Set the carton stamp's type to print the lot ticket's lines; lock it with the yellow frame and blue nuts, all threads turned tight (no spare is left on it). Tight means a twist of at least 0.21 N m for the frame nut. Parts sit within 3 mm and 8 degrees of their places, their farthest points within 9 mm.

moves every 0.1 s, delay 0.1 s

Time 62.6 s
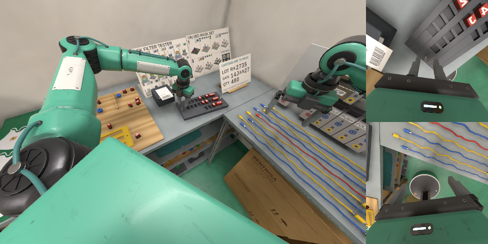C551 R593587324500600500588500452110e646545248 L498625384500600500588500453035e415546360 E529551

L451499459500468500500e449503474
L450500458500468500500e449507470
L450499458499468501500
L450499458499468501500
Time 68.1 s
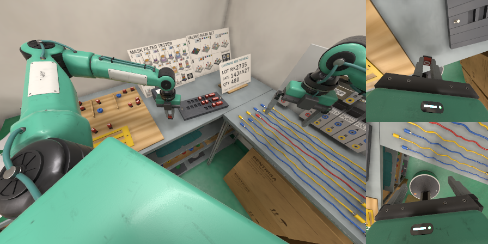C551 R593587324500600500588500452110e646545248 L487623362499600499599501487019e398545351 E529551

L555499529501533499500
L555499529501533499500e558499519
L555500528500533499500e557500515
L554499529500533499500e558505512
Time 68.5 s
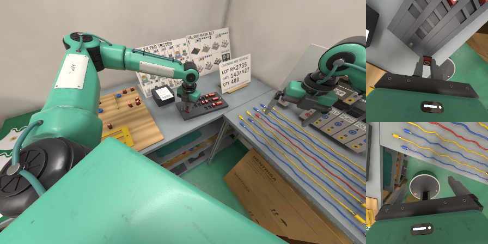C551 R593587324500600500588500452110e646545248 L511623374499600499581500441019e422543362 E529551

L551499528501531499500e553507508
L542500523501526499500e546508505
L531502517501520499500e536510503
L517509510501511499500e521509501
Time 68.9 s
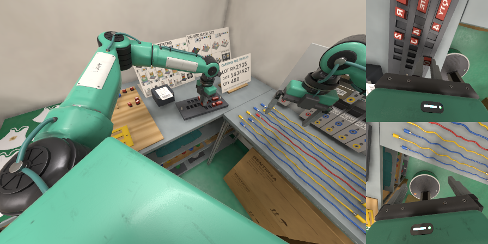C551 R593586324500600500588500452110e646544248 L532622386499600500547500412019e444545365 E529551

L506514504501505499500
L500513501
L499509500500500500500
L499505500
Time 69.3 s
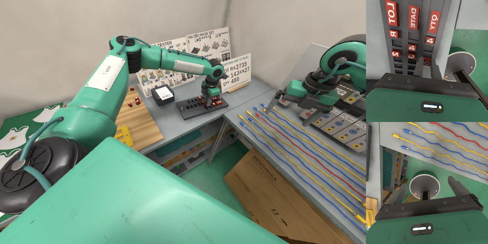C551 R593586324500600500588500452110e646544248 L537627389500600500537500407019e450548365 E529551

hold
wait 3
L499499499
L498499499
hold
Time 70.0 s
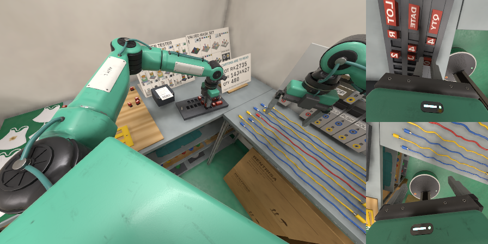C551 R593586324500600500588500452110e646544248 L537628389500600500537500407019e450549366 E529551

hold
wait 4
L500500499
L500502498
L500503498
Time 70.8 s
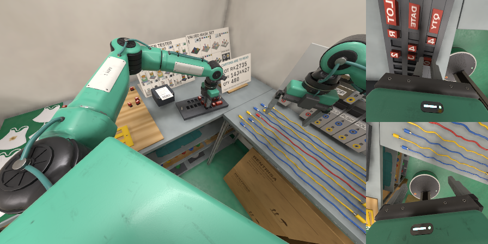C551 R593586324500600500588500452110e646544248 L537629389500600500537500407019e450549366 E529551

L500504499
L500505499
L500505499
L500504499
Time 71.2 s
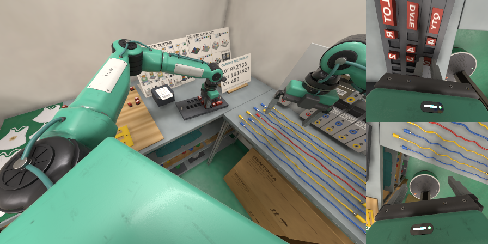C551 R593586324500600500588500452110e646544248 L537631389500600500537500407019e450550366 E529551

L499504499
L499503499
hold
hold
L500499499
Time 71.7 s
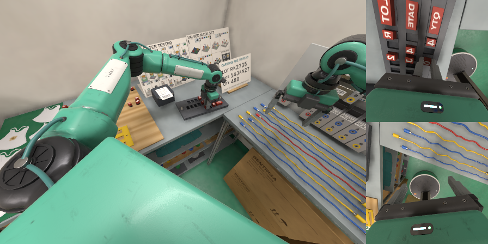C551 R593586324500600500588500452110e646544248 L537632389500600500537500407019e450551366 E529551

hold
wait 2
L499499499500500500513
hold
hold
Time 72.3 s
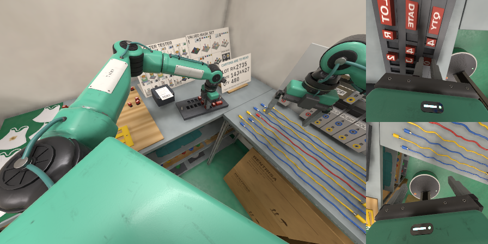C551 R593586324500600500588500452110e646544248 L537632389500600500537500407027e450551366 E529551

hold
L500498499
L500495499
L497489498
L491482496500499500500
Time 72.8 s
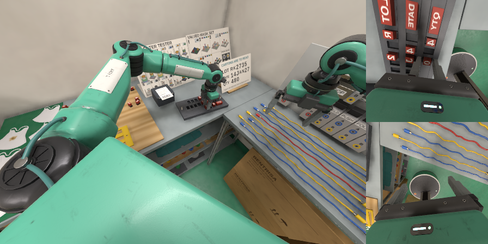C551 R593586324500600500588500452110e646544248 L537632389500600500537500407032e450551366 E529551

L480480492500498500503
L462486486500496500500
L448493482500494500500e451493495
L440498482500492500500e444494491
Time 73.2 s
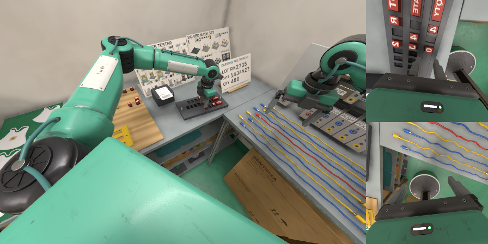C551 R593586324500600500588500452110e646544248 L526625384500600500541500409035e434546364 E529551

L437499484500492500500e442498487
L437500487499492500500e441502483
L438499490499493500500e445504480
L439499493500493501500e447505477
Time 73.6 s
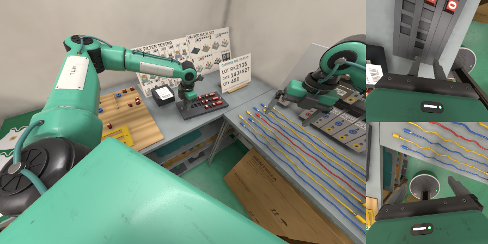C551 R593586324500600500588500452110e646544248 L503625379501600500551500414035e415546360 E529551

L438499496500492501500e448505473
L439499499500492501500
L440499502500493500500
L440499506499493500500
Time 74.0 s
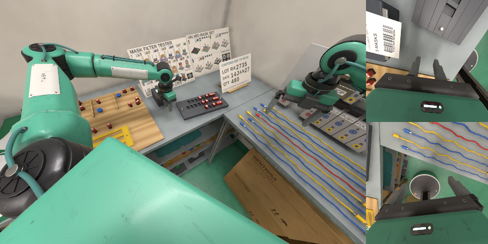C551 R593586324500600500588500452110e646544248 L477625378500600501560500420035e391548347 E529551

L440499509499492501500
L441499512500492501500
L441499515501493501500
L441499518500493500500
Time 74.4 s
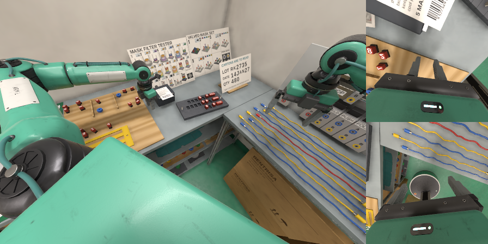C551 R593586324500600500588500452110e646544248 L451625382500600500569500427035e374553332 E529551

L442499521500492500500
L444500524500492501500
L451502522500494501500
L466507517501496501500
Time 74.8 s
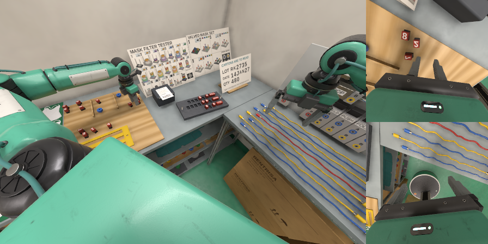C551 R593586324500600500588500452110e646544248 L426625391500600499576499435035e365557321 E529551

L480509510501497501500
L492508504
L499504500
L501501499
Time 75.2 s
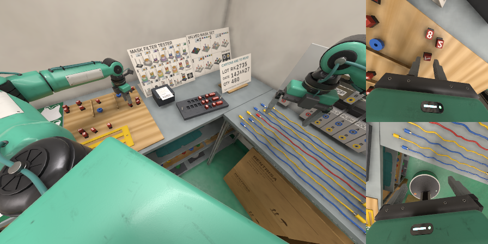C551 R593586324500600500588500452110e646544248 L415629396500600500579500439035e364557320 E529551

hold
hold
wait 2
L501498498
L502498498
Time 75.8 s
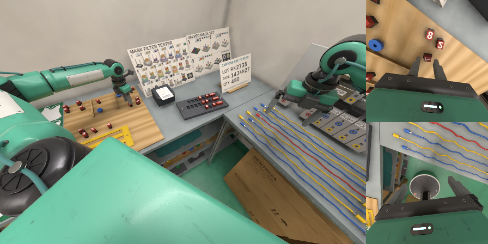C551 R593586324500600500588500452110e646544248 L416630397500600500579500439035e364557320 E529551

hold
hold
hold
L501501499500499500500
L501504499
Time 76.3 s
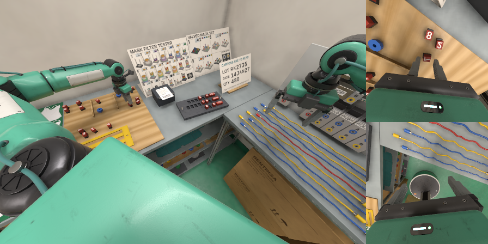C551 R593586324500600500588500452110e646544248 L416630396500600500579500439035e365557320 E529551

L501507499500499500500
L501508499500499500500
L501506499500499500500
L500504499
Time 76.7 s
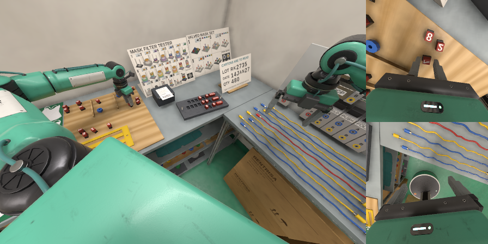C551 R593586324500600500588500452110e646544248 L416633397500600499580500440035e365557321 E529551

hold
hold
L501499499501500500465
hold
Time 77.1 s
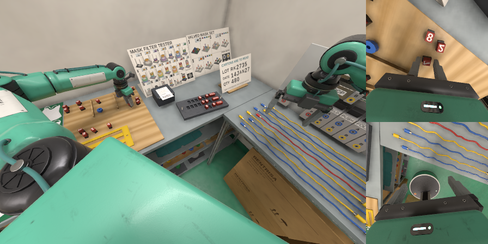C551 R593586324500600500588500452110e646544248 L416634397500600500580500440034e365557321 E529551

L500499498500500500500
hold
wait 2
L500495499
L501490499
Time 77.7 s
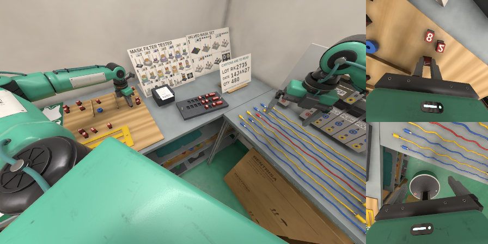C551 R593586324500600500588500452110e646544248 L416634397500600500580500440019e365557321 E529551

L502478499
L504467499
L514459500500502500500
L526458501500504500500
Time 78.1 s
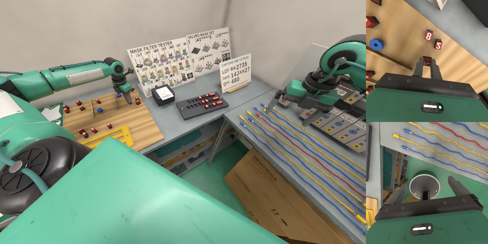C551 R593586324500600500588500452110e646544248 L417626397500600500580500441019e364557320 E529551

Re499502501 L542465504500506500500e518486525
L554476505500508500500
L560486505500509500500
L562496504500509500500
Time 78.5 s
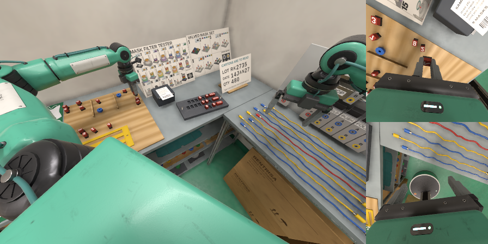C551 R593586324500600500588500452110e646545248 L433612399500600500575500434019e371552329 E529551

L562498505500509500500
L562499504500509499500e542486535
L563499505500509499500e545486533
L563498505501510500500e549489532
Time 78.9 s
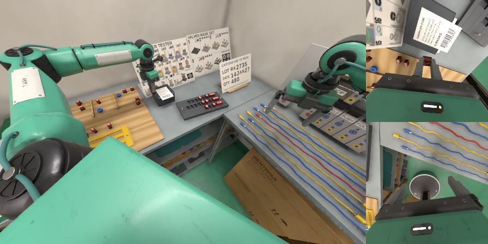C551 R593586324500600500588500452110e646545248 L463611401500600499564500423019e391545347 E529551

L563498505501510500500e550493529
L563499504500509499500e554494527
L562499505500509499500e554496523
L561499505501509500500e556498520
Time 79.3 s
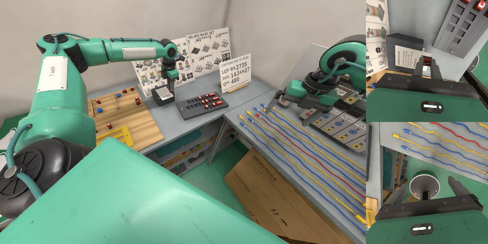C551 R593586324500600500588500452110e646545248 L490611404500600499553500415019e413542358 E529551

L561500505501509500500e558500517
L559503504500509499500e557504514
L548514503500507499500e549509510
L535525502501505499500
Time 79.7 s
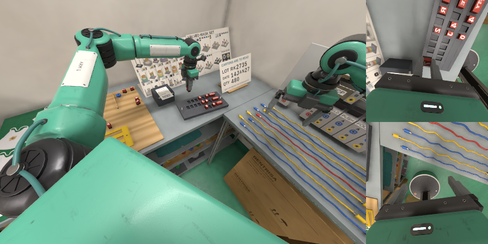C551 R593586324500600500588500452110e646545248 L513611406499600499542500409019e431542363 E529551

L520532501501503500500
L508532500
L501525500
L499514499
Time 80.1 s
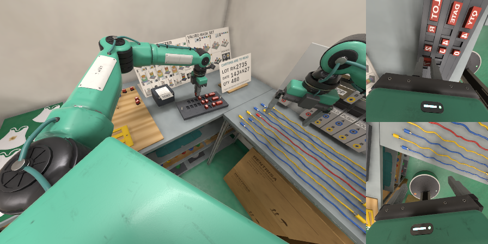C551 R593586324500600500588500452110e646545248 L523624407499600500537500407019e442548365 E529551

L499505498
hold
hold
hold
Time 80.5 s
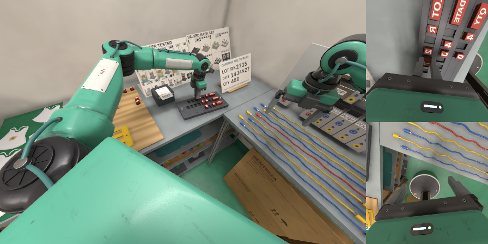C551 R593586324500600500588500452110e646545248 L523628407500600500538500407019e442551366 E529551

hold
hold
L499499500
hold
L499499499
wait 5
L500500499
L499502499500501500500
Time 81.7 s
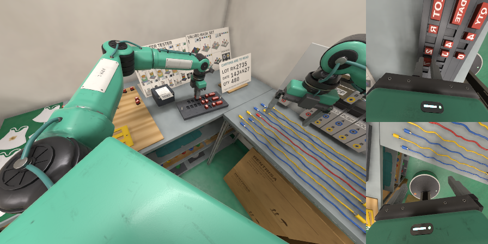C551 R593586324500600500588500452110e646545248 L523628407500600500538500407019e442551366 E529551

L499503499
L499504499
L500505499e505500500
L500505498e504502500
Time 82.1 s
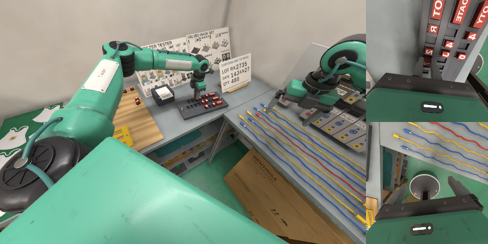C551 R593586324500600500588500452110e646545248 L523629407500600500537500407019e442552366 E529551

L500504498e503504500
L499505499e503505500
L499504499
hold
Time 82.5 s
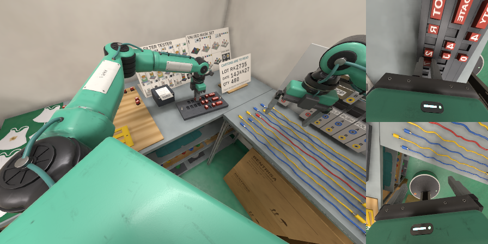C551 R593586324500600500588500452110e646545248 L523632407500600500537500407019e442553366 E529551

hold
hold
L500499499500500500513
hold
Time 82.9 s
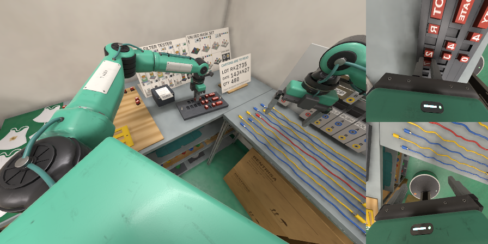C551 R593586324500600500588500452110e646545248 L523633407500600500537500407031e443553366 E529551

hold
hold
L499497499
L499493499
L496484499500501499500
